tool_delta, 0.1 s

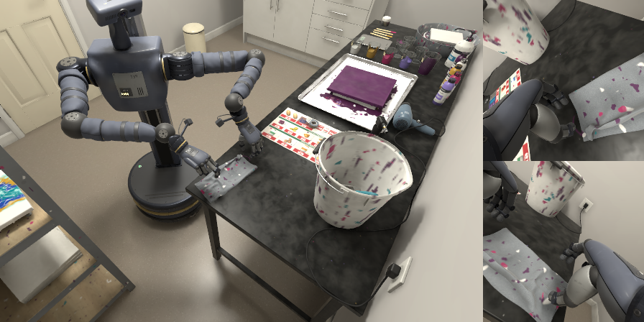R -125 809 657, 30 95 -10, 81 -31 -50, 63, tips 15 8 125, 24 85 126, 6 86 125, -10 41 66, -22 39 59. L 29 834 790, -6 100 5, -75 -8 65, 36, tips 15 -21 124, 21 -72 125, 4 -72 125, -12 -73 122, -27 -75 109. Camera 898, 0 75 66, 100 0 0

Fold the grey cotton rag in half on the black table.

R500500500500500500501t500500500i500500500m500499500r500500500l501500499 L504512505504500503500t500500500i500499500r500500500l500500500
